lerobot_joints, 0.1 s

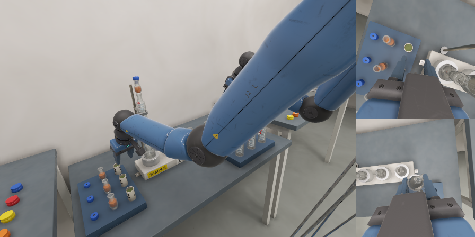R joints -1 17 111 0 -97 1, 607 -205 256, 51 1 -86, 1 -100 0, 40. L joints 15 29 67 4 -70 -9, 692 359 120, 45 5 -89, 11 -99 0, 48. Torso joints 655. Camera 41 509 533, 76 -53 -39, -60 -80 -9
{"right_j1.pos": -1.2, "right_j2.pos": 16.9, "right_j3.pos": 111.0, "right_j4.pos": -0.2, "right_j5.pos": -97.5, "right_j6.pos": 0.6, "right_grip.pos": 42, "left_j1.pos": 14.6, "left_j2.pos": 29.1, "left_j3.pos": 67.5, "left_j4.pos": 4.2, "left_j5.pos": -69.8, "left_j6.pos": -8.7, "left_grip.pos": 51, "t1.pos": 655.1}

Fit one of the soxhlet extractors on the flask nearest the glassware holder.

{"right_j1.pos": -5.8, "right_j2.pos": 19.9, "right_j3.pos": 108.3, "right_j4.pos": -6.9, "right_j5.pos": -98.5, "right_j6.pos": 11.1, "right_grip.pos": 32, "left_j1.pos": 15.6, "left_j2.pos": 34.0, "left_j3.pos": 57.0, "left_j4.pos": 3.9, "left_j5.pos": -62.0, "left_j6.pos": -7.7, "left_grip.pos": 51, "t1.pos": 655.1}
